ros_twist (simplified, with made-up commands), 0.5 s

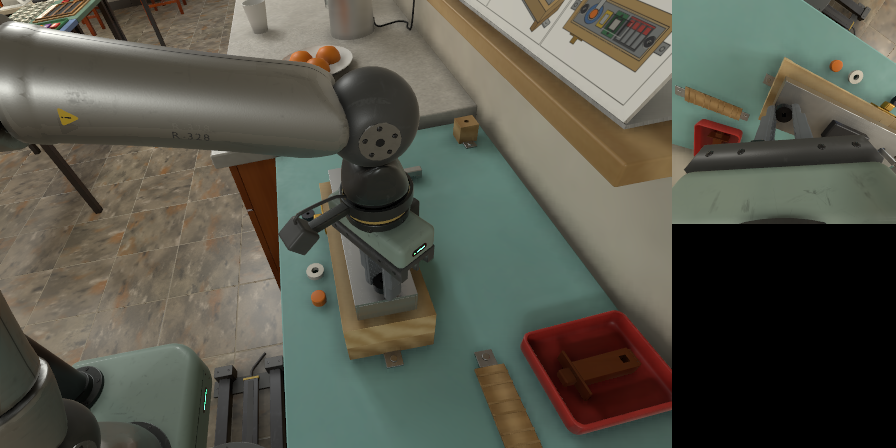R 465 100 134, 0 0 -100, -51 86 0, 22. Camera 423 -174 524, 0 70 -71, 98 -13 -13

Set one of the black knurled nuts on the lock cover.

twist: {linear: {x: 0.000, y: 0.000, z: 0.000}, angular: {x: 0.00, y: 0.00, z: -0.07}}
gripper: {position: 0.037}
